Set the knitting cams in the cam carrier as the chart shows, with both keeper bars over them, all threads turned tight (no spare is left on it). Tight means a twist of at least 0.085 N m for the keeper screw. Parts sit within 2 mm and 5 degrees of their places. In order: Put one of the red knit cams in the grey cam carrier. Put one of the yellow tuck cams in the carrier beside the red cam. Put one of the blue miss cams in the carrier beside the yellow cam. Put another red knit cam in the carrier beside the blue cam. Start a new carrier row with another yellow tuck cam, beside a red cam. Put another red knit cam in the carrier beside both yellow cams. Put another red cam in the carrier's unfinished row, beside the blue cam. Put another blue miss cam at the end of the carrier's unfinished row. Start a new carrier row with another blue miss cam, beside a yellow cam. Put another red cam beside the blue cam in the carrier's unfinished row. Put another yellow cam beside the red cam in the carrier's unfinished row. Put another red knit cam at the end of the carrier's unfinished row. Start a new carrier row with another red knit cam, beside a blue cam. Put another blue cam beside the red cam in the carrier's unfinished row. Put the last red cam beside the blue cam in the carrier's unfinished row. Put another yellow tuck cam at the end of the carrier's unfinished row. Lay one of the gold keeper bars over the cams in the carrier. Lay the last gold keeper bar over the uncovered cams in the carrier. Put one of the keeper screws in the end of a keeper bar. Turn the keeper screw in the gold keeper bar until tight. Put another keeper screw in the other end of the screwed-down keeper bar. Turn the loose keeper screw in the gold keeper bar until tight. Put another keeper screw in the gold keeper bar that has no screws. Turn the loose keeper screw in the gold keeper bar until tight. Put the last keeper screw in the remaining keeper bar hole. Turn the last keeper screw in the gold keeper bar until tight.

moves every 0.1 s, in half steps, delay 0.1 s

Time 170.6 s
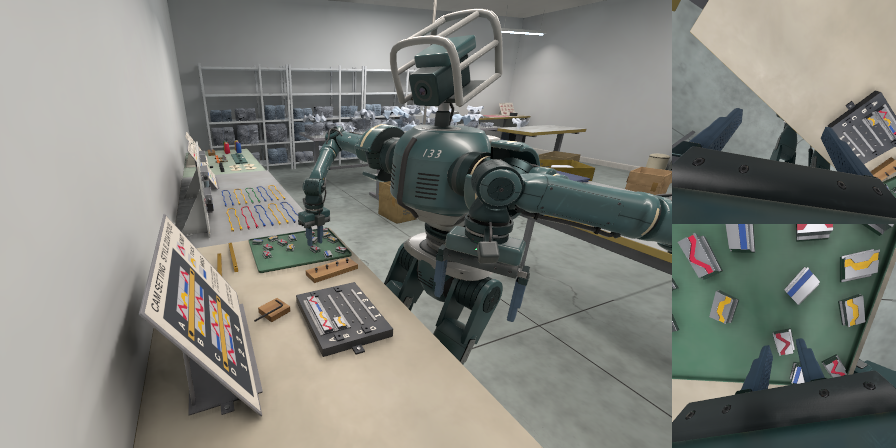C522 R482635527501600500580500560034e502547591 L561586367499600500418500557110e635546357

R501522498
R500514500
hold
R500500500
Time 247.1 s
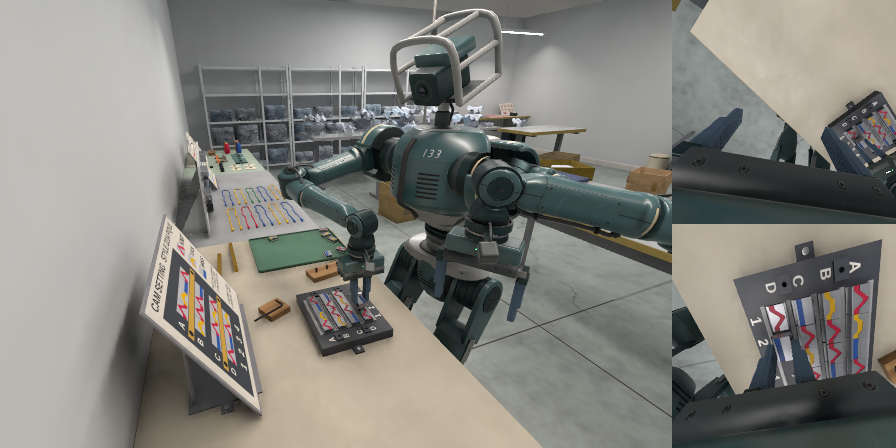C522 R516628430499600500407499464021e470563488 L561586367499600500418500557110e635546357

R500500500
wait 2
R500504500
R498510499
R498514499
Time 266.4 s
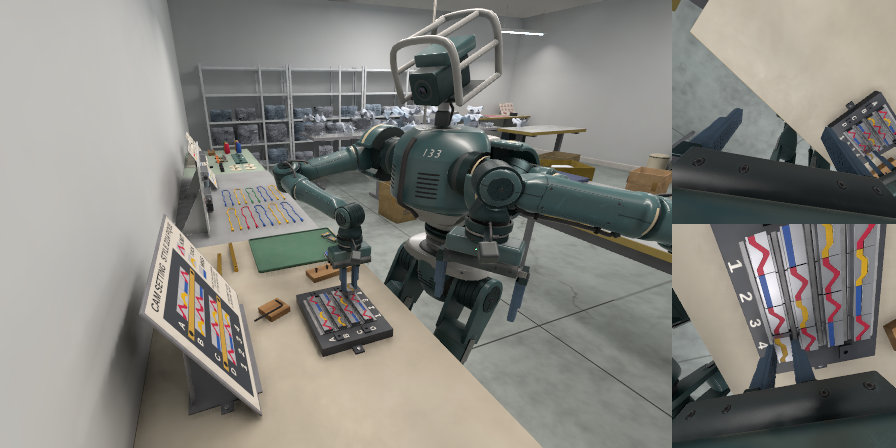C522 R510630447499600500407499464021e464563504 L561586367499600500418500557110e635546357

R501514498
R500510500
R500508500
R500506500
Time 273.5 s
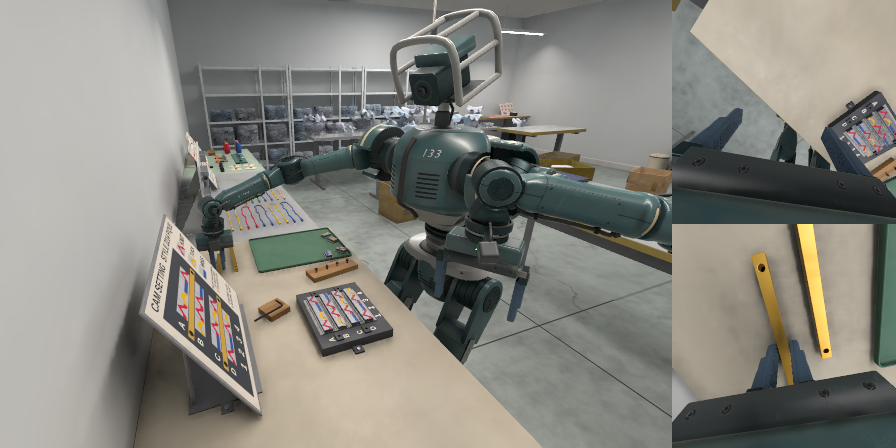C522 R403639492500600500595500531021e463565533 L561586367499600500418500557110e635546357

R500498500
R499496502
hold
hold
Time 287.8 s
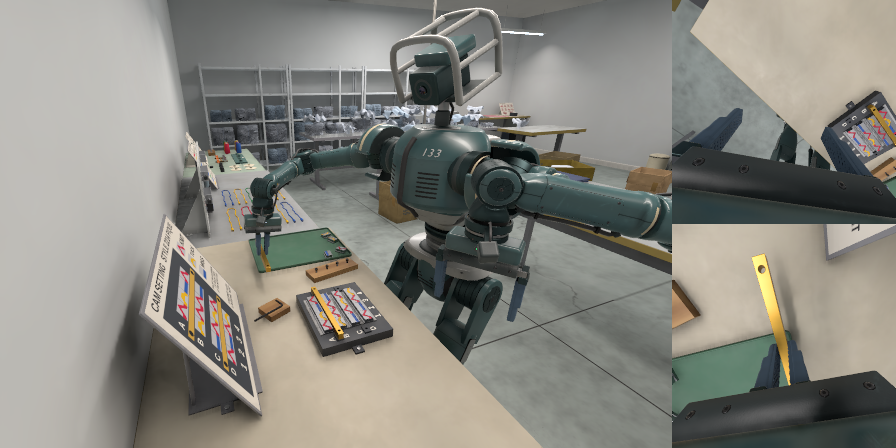C522 R443623487490599497407490464013e472564560 L561586367499600500418500557110e635545357

R586500432498500506500
R584500431498500506500
R584498431498500506500
R586498432496500505500
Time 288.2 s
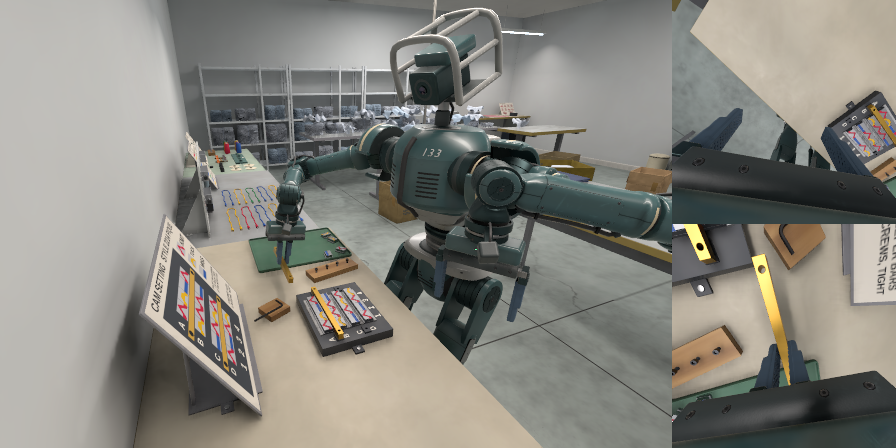C522 R464623470484599495408484465013e467571545 L561586367499600500418500557110e635545357

R586500432496500505500
R584500431498500506500
R584498431497500508500
R587498430497498508500
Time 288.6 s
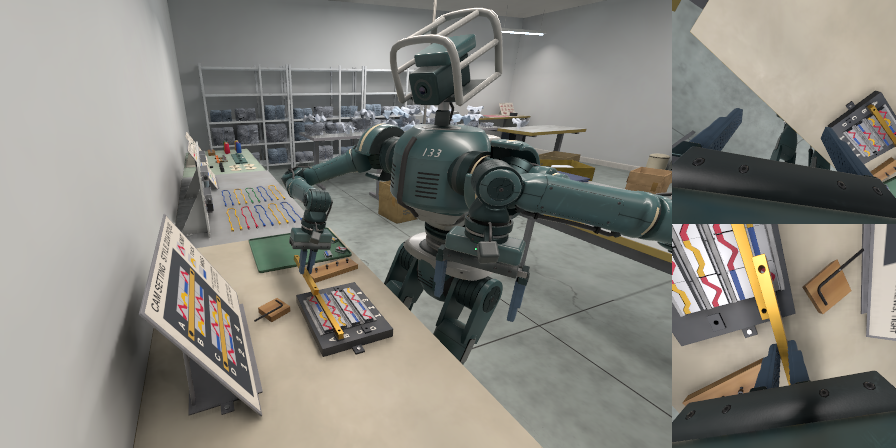C522 R481623457481598493409479465013e466576531 L561586367499600500418500557110e635545357

R587498430498498506500e509506385
R584498431496500505500e510480381
R581500434496500505500e511458384
R568508447499500504500e518464403
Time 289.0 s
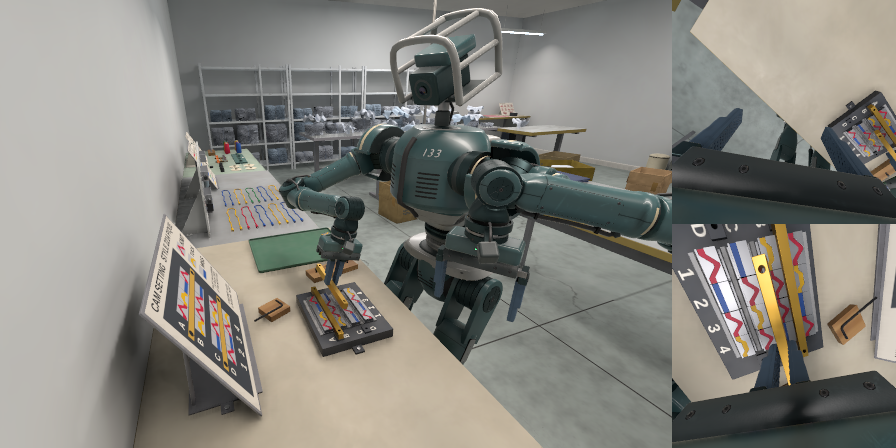C522 R499623441475596491410473465013e468577506 L561586367500600500418500557110e635546357

R551514462499500504500e523488432
R528518478
R511520493
R503512499
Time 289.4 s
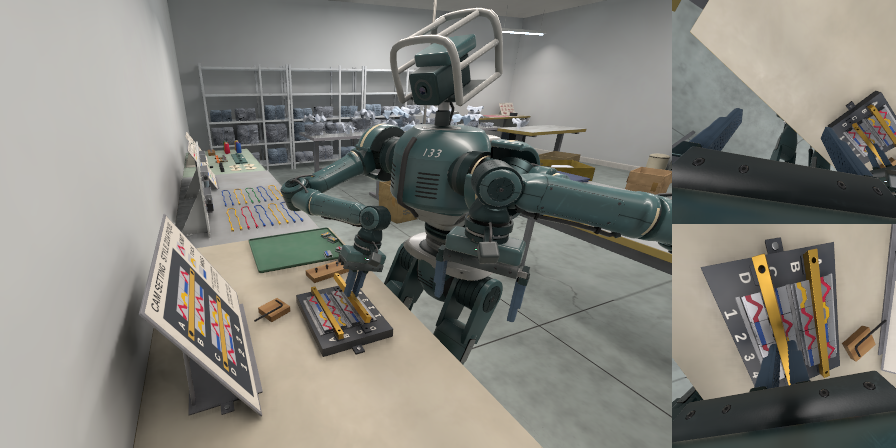C522 R511626432472595490411470465013e472574490 L561586367499600500418500557110e635546357

hold
hold
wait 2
R498504499
R498510499
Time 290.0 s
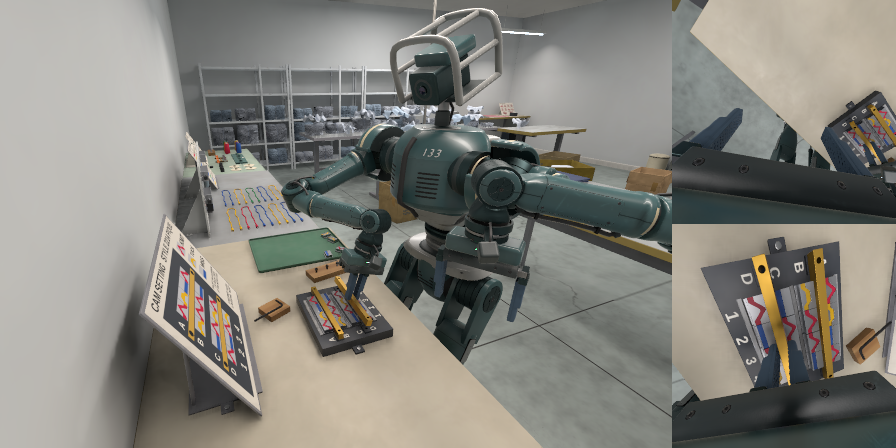C522 R511628432472595490411470465013e473575490 L561586367499600500418500557110e635546357

R500510500
R500508500
R502504501
R502502501
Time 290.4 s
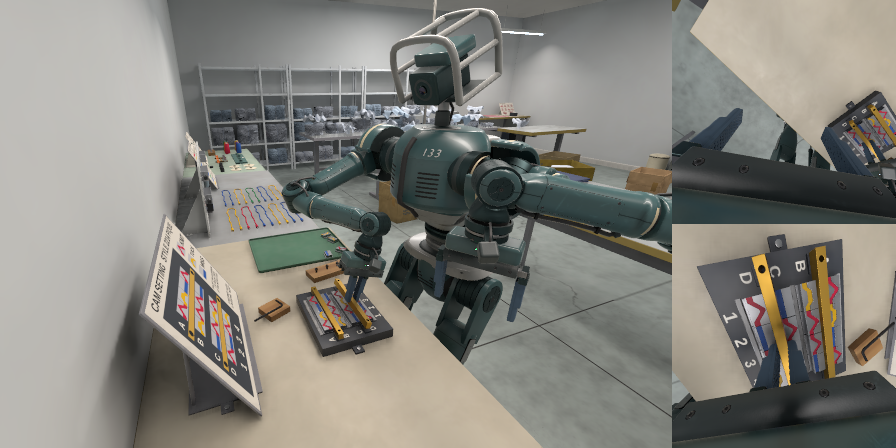C522 R511630432472595490411470465013e473575491 L561586367499600500418500557110e635546357

R504502501
R504502501501500498500
R502502501504500489500
R498504499508500477500
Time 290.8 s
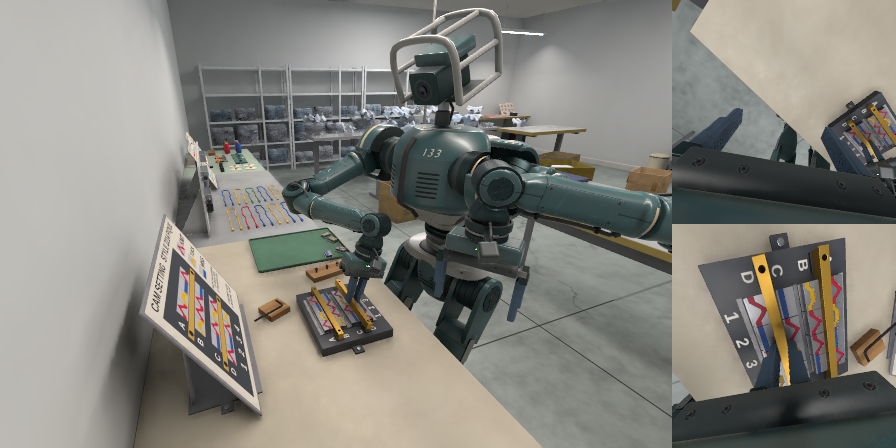C522 R511630432472596490411471465013e473576491 L561586367499600500418500557110e635546357

R498504499509500472500
R496504499510500470500
R496504499508500475500
R496504499508500484500
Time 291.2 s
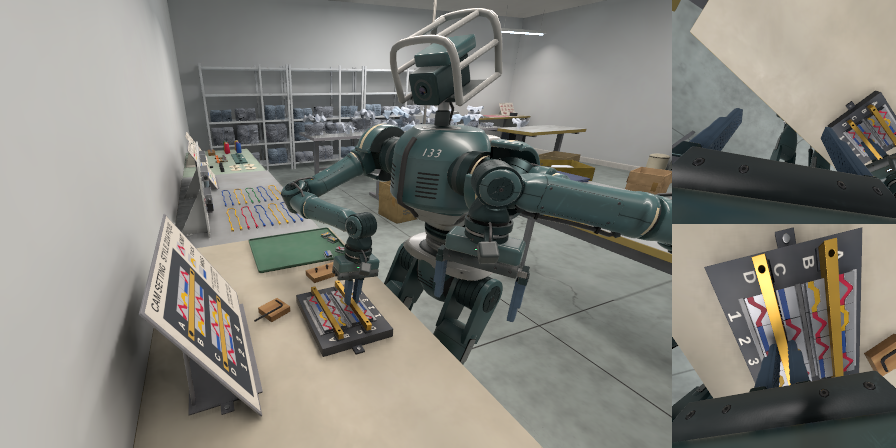C522 R511631432492600497407491464013e472577495 L561586367499600500418500557110e635546357

hold
hold
R500500500
hold
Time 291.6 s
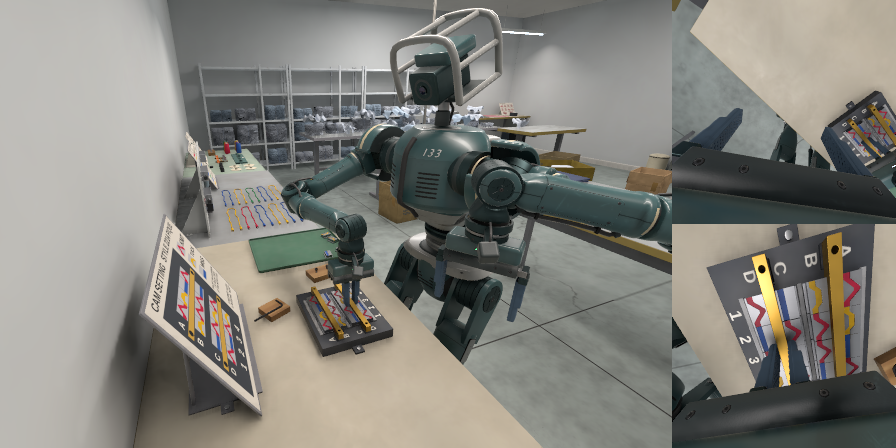C522 R511632432500600500407500464013e471577496 L561586367499600500418500557110e635546357

hold
R500500500500500500510
R499500502500500500508
hold
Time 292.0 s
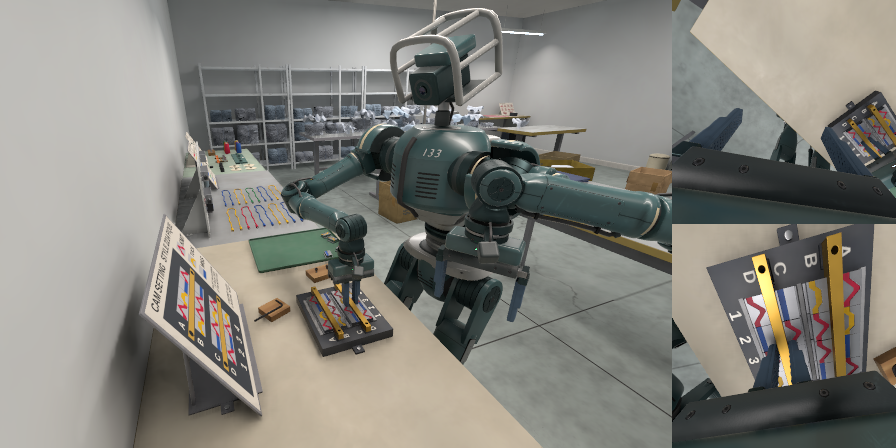C522 R511632432499600500407499464019e471577496 L561586367499600500418500557110e635546357

R500500500
R500494500
R500484500
R501462503
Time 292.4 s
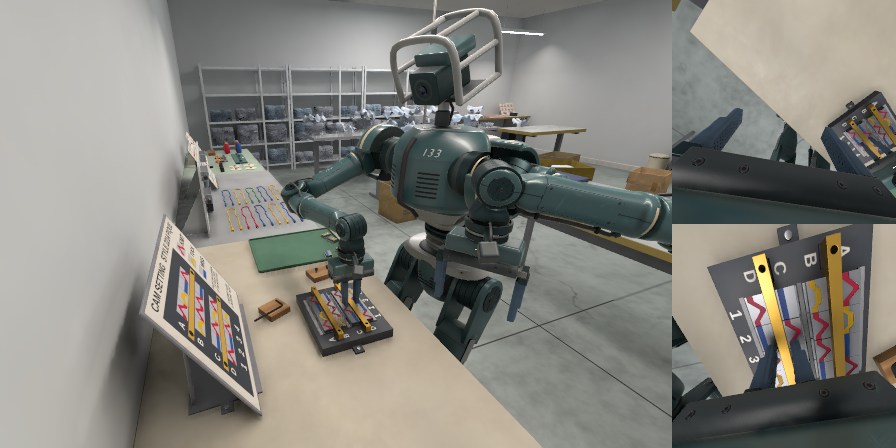C522 R511630432499600500407499464021e471577496 L561586367499600500418500557110e635546357

R501438509
R505434523500496500500
R512452540500494500500
R513474544500494500509
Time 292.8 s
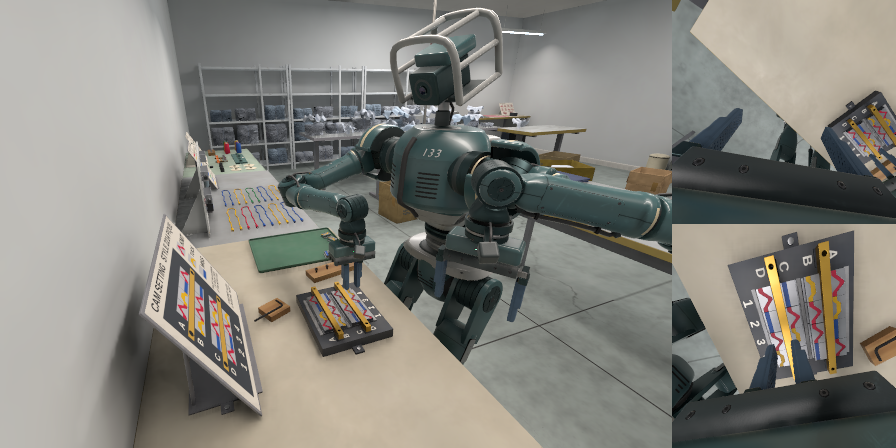C522 R511619436499600500407499462021e469572496 L561586367499600500418499557110e635546357

R510492533
R505500516503498499500
R502502507
hold
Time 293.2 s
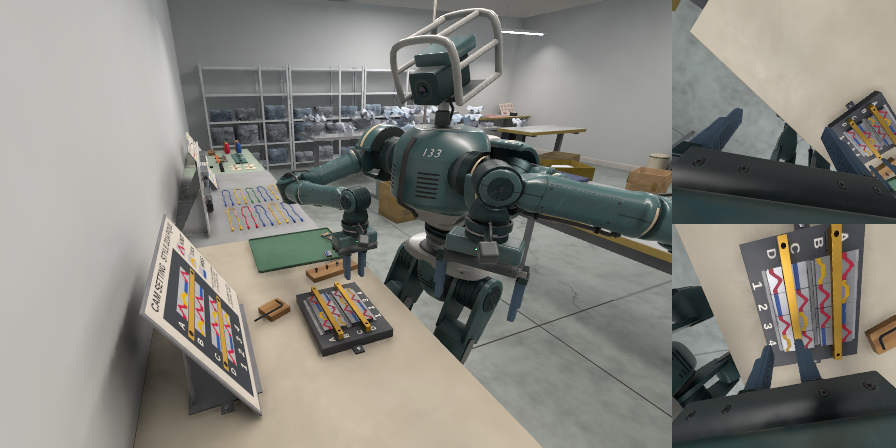C522 R513617442500600500408500460030e467571500 L561586367499600500418500557110e635546357

hold
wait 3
B498502500
B492507499
B485515497
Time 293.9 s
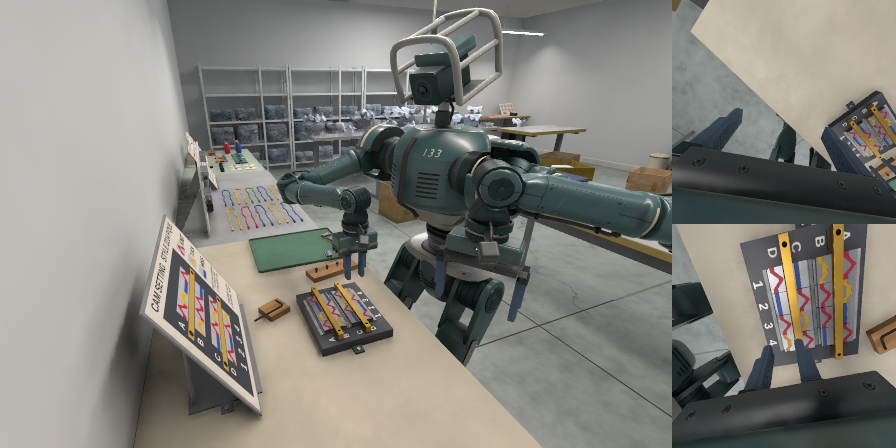C522 R515617442500600501408500460030e469571500 L563586367500600500418500557110e636546356

B477523496
R503498499 B472528496
B469531495
B468531495
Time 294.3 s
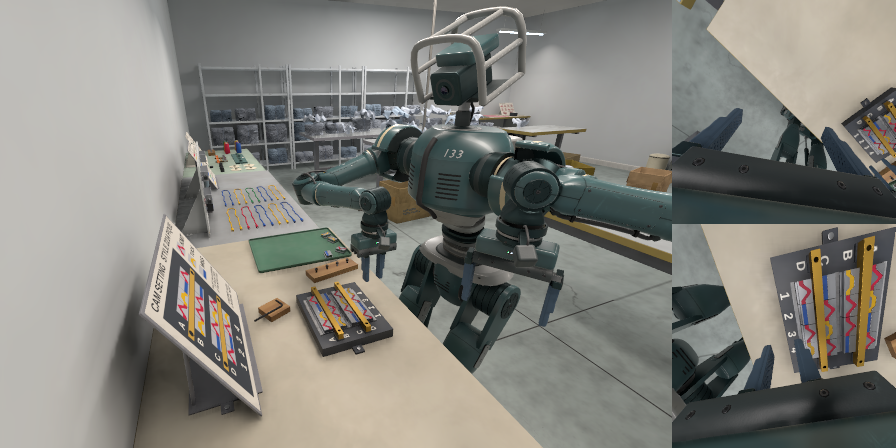C522 R528617439500600501408500461030e480571498 L575586364499600500419500558110e646545353

B469529495
B473526496
B480520497
B487513498
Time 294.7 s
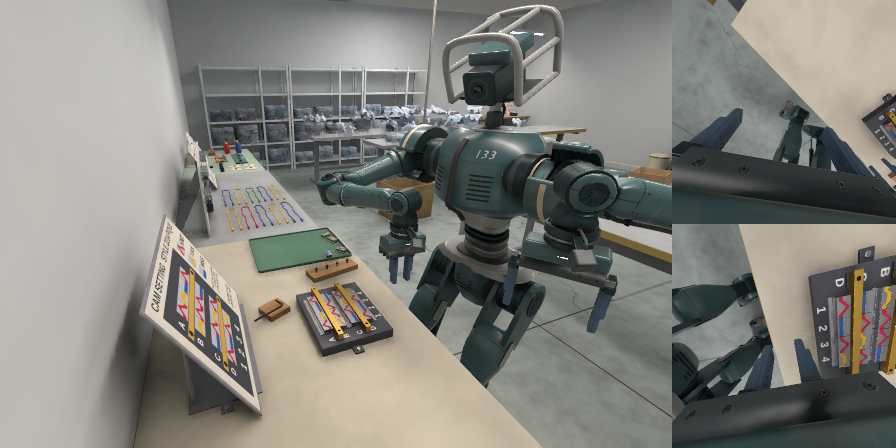C522 R545617436500600501407500462030e499571496 L591586360499600500420499559110e662546348

hold
hold
hold
hold
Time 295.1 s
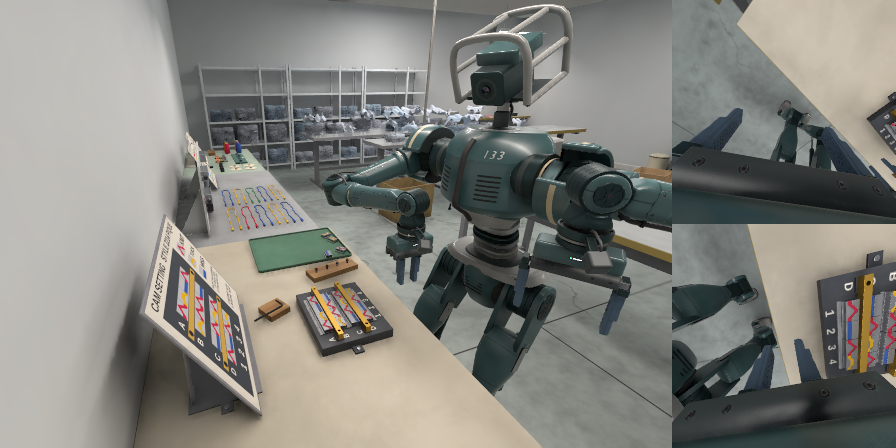C522 R547617436500600501407500463030e503571495 L593586360499600500420500560110e666546347

hold
hold
hold
R492502506500494500500
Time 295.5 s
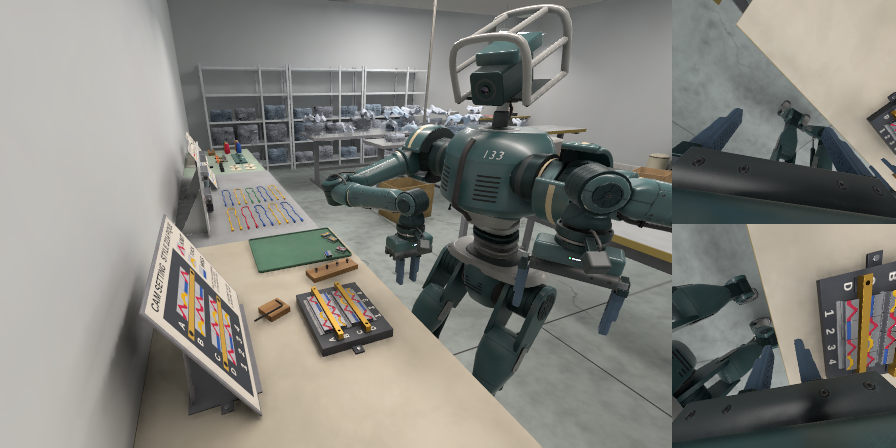C522 R547617436500600501407500463030e503571495 L593586360499600500420500560110e666546347

R480504516500484500500
R452510537500464500500
R425514555500446500492
R408516568497434501500
